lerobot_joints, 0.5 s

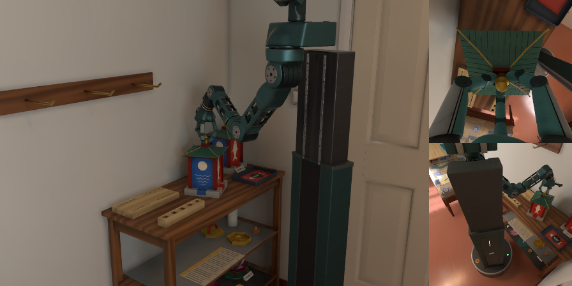R joints 88 36 90 9 -87 168, 115 -533 254, 0 -1 -100, -28 96 -1, 19, tips 0 -16 150, 18 10 151, -14 8 151. Torso joints 757. Base. Camera 1048 1234 782, -47 -84 -26, -87 49 -1
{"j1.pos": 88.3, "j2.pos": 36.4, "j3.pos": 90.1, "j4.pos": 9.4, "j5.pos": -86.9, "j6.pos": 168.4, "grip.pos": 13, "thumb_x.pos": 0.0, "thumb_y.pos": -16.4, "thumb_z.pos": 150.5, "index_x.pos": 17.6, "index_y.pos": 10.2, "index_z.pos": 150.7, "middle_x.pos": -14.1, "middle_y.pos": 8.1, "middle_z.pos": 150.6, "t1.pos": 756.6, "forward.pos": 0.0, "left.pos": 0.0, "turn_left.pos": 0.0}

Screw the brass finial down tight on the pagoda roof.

{"j1.pos": 91.0, "j2.pos": 38.4, "j3.pos": 86.5, "j4.pos": 23.1, "j5.pos": -91.2, "j6.pos": 150.1, "grip.pos": 16, "thumb_x.pos": 0.0, "thumb_y.pos": -19.8, "thumb_z.pos": 151.1, "index_x.pos": 19.5, "index_y.pos": 11.7, "index_z.pos": 151.0, "middle_x.pos": -16.2, "middle_y.pos": 9.8, "middle_z.pos": 151.1, "t1.pos": 756.6, "forward.pos": 0.0, "left.pos": 0.0, "turn_left.pos": 0.0}
